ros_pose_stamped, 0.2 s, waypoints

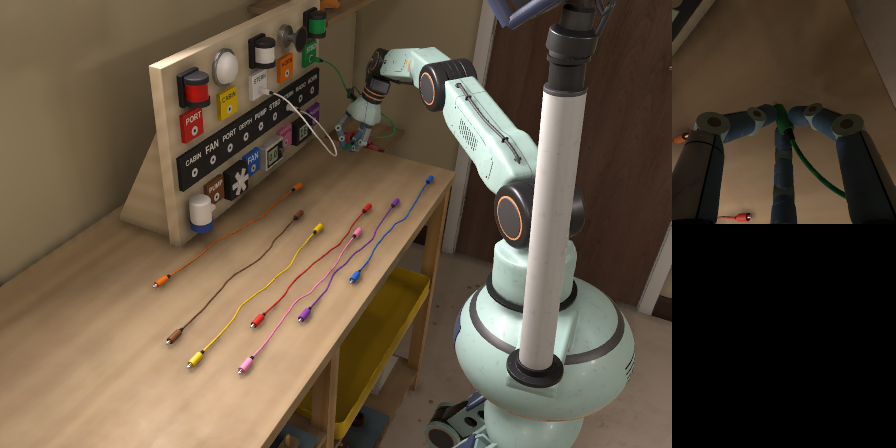R 550 -459 46, 31 15 -94, -85 -40 -34, 12, tips 0 -16 145, 11 7 145, -11 6 144. Base. Camera -104 1043 877, 34 -76 -56, -90 -44 4
pose: {position: {x: 0.5502, y: -0.4594, z: 0.0465}, orientation: {x: -0.833, y: 0.525, z: -0.090, w: 0.148}}
gripper: {position: 0.0120}
thumb: {thumb_x: 0.0000, thumb_y: -0.0165, thumb_z: 0.1454}
index: {index_x: 0.0114, index_y: 0.0066, index_z: 0.1447}
middle: {middle_x: -0.0109, middle_y: 0.0058, middle_z: 0.1443}
base: {forward: 0.0000, left: 0.0000, turn_left: 0.000}

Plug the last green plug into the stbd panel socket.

pose: {position: {x: 0.4923, y: -0.4321, z: 0.1065}, orientation: {x: -0.777, y: 0.534, z: -0.171, w: 0.286}}
gripper: {position: 0.0001}
thumb: {thumb_x: 0.0000, thumb_y: -0.0070, thumb_z: 0.1413}
index: {index_x: -0.0009, index_y: -0.0006, index_z: 0.1380}
middle: {middle_x: 0.0004, middle_y: 0.0007, middle_z: 0.1380}
base: {forward: 0.0001, left: 0.0001, turn_left: 0.000}
